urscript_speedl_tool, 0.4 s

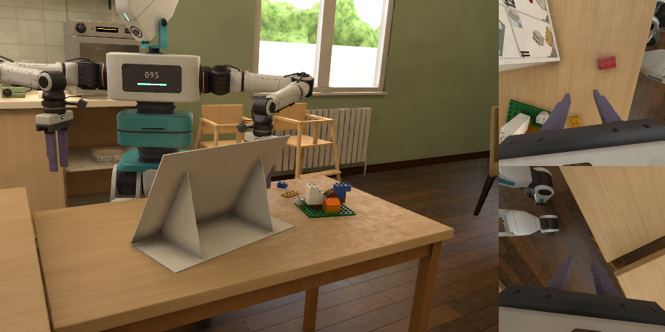R -581 363 1290, 0 100 0, -12 0 -99, 46. L 54 423 1388, 0 100 0, -69 0 73, 56. Base. Camera 482, 1 26 97, 100 -4 0

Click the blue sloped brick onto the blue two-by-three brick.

speedl(in_tool([0.003, 0.001, 0.000, 0.00, 0.00, 0.00]), a=5) # right
rq_move(163) # right
speedl(in_tool([-0.001, 0.001, 0.000, 0.00, 0.00, 0.00]), a=5) # left
rq_move(143) # left
set_base([0.050, 0.007, 0.539])
